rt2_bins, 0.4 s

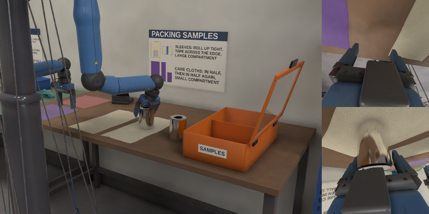R 438 -216 81, 28 50 -82, -89 46 -2, 94. L 280 199 93, 0 0 -100, 0 -100 0, 94. Base. Camera -868 -1178 560, 80 53 -27, 55 -83 0

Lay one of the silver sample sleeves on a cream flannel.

0 127 122 127 154 116 83 0 128 128 128 128 128 128 0 128 128 128
